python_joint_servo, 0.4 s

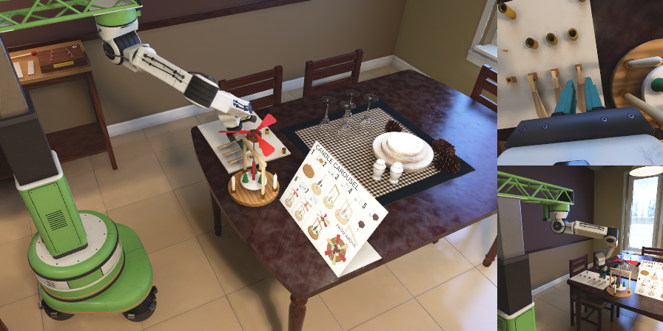R joints 68 84 -130 98 -126 39 56, 739 -170 83, 33 -2 -94, -6 -100 0, 21. Torso joints 550. Base. Camera 30 -1498 1264, 37 67 -65, 88 -48 0
arm.servo_j([1.191, 1.459, -2.277, 1.716, -2.199, 0.674, 0.976])
arm.gripper.move(0.021)
torso.move(0.550)
base.move(0.000, 0.000, 0.000)

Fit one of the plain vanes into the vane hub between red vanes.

arm.servo_j([1.168, 1.399, -2.282, 1.626, -2.199, 0.651, 0.936])
